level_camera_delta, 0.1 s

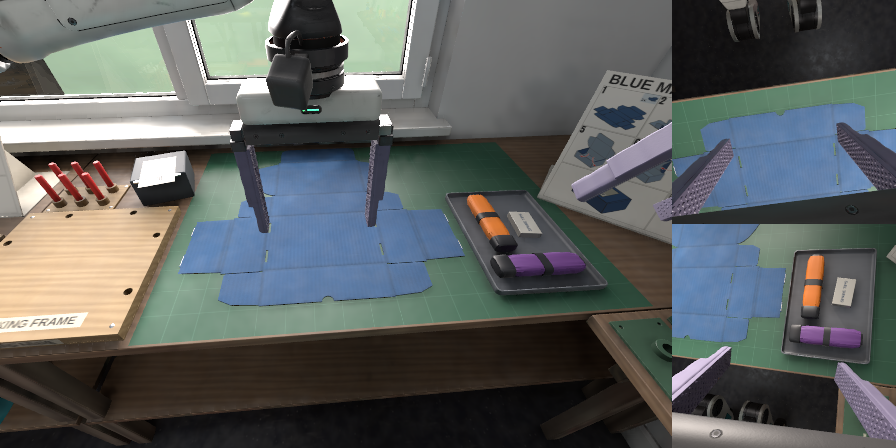R 359 227 284, -28 90 32, 96 28 6, 128. L -24 260 287, 0 100 0, -100 0 -8, 128. Base. Head -5 43. Camera 1229, 0 69 73, 100 0 0

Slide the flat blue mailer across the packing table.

R477505518510494508500 L500500500 B500500500
